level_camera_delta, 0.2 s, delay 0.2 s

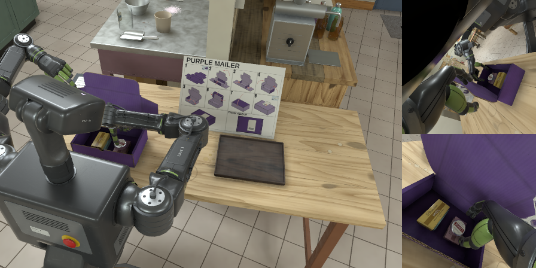R -267 965 965, 1 100 1, 16 -1 99, 59, tips 15 10 124, 24 84 126, 6 84 125, -10 40 66, -21 39 60. L -467 836 1088, 55 83 0, -61 41 68, 55, tips 15 -12 124, 24 -82 125, 7 -82 125, -10 -40 67, -21 -39 59. Base. Camera 1051, 3 70 71, 100 -5 0

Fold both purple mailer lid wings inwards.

R556431485518444503499t500500500i500500500m500501500r500500500l500500500 L501500500500500500499t500500500i500501500m500500501r500500501l500500500 B500500500
